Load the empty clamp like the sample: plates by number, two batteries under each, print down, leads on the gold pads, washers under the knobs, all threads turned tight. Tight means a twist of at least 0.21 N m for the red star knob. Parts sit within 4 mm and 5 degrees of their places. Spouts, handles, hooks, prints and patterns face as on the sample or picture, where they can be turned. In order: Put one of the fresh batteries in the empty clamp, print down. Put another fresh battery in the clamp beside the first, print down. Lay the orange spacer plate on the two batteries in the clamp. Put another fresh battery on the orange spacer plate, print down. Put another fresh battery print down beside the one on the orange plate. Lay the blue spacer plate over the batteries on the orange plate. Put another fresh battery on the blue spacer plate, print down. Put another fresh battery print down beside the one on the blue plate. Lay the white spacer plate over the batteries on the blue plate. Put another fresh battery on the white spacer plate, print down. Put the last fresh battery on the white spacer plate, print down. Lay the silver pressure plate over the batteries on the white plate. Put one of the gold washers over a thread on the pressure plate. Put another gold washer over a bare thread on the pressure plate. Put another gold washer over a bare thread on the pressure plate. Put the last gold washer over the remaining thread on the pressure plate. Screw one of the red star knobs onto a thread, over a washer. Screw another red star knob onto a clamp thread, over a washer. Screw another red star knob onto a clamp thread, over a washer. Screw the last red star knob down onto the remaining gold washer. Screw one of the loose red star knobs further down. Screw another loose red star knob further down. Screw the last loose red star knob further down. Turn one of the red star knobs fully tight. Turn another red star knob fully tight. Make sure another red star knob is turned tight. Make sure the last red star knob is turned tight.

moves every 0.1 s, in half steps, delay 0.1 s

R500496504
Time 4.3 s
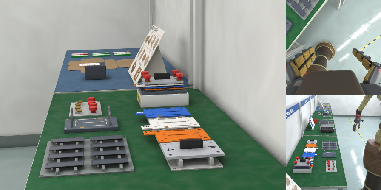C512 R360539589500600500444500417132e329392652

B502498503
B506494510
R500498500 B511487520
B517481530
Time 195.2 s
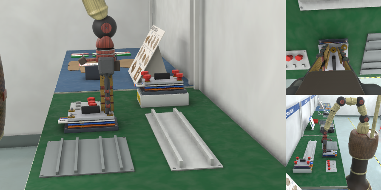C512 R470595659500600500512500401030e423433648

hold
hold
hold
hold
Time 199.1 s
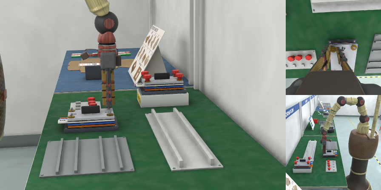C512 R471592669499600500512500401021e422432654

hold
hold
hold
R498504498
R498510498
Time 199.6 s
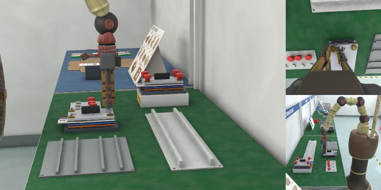C512 R470592669499600500512500401021e422432654

R496512498
R498506498
hold
hold
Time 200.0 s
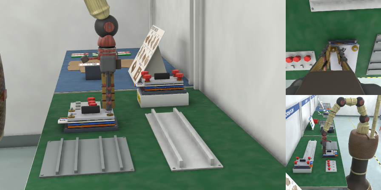C512 R470595669499600500512500401021e423434654

R498498498500500500515
hold
hold
hold
hold
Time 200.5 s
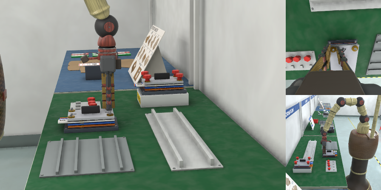C512 R470595669499600499512500401023e423434654

hold
hold
hold
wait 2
R498488498
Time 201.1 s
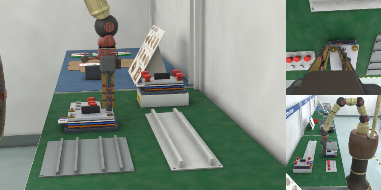C512 R470595669499600499512499401036e423434654

R498478498502500500504
R498460500
R498450500500496500500
R495458508500482500500
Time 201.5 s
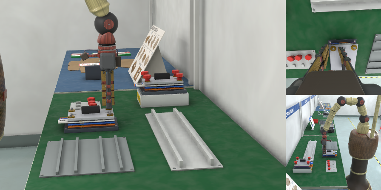C512 R470591669499600500511500401037e421431653

R489478517500464500500
R478494535500440500500
R472496550500420500500
R463496566500408500500
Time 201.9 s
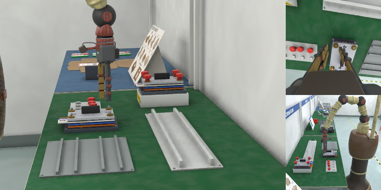C512 R468586673499600500535500406041e418427655

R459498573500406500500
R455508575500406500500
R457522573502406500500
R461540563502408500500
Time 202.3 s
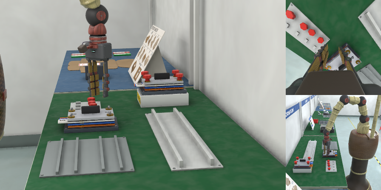C512 R460587688500600498585499448041e414427665

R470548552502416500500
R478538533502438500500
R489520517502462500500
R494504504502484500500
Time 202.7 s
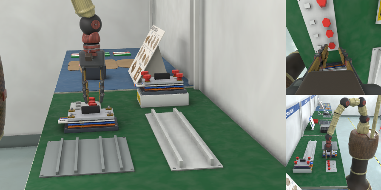C512 R454596700500600498600500503041e413434674

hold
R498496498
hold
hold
